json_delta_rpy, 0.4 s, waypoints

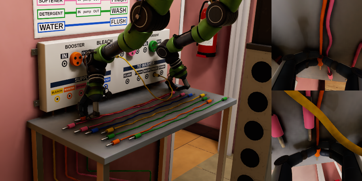R 483 -331 2, 18 -30 -93, 97 19 13, 4, tips 0 -9 126, 12 12 129, -12 13 131. L 499 269 3, 19 28 -94, -96 26 -11, 6, tips 0 21 126, 12 -2 130, -12 -3 131. Base. Camera -532 1157 530, 63 -72 -29, -75 -66 4

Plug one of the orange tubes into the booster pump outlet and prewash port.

{"right": {"position": {"x": -1.6, "y": 1.4, "z": 6.1}, "rotation": {"roll": -0.1, "pitch": 0.2, "yaw": 0.1}, "grip": 0.00, "thumb": {"thumb_x": 0.0, "thumb_y": 18.9, "thumb_z": -14.8}, "index": {"index_x": 0.0, "index_y": -18.6, "index_z": -11.2}, "middle": {"middle_x": 0.0, "middle_y": -20.6, "middle_z": -13.5}}, "left": {"position": {"x": -1.8, "y": -1.6, "z": 3.9}, "rotation": {"roll": -0.1, "pitch": -0.5, "yaw": 0.1}, "grip": 0.00, "thumb": {"thumb_x": 0.0, "thumb_y": -22.0, "thumb_z": -13.5}, "index": {"index_x": 0.0, "index_y": 17.0, "index_z": -12.0}, "middle": {"middle_x": 0.0, "middle_y": 17.1, "middle_z": -14.0}}, "base": {"forward": 0.0, "left": -0.1, "turn_left": 0.0}}
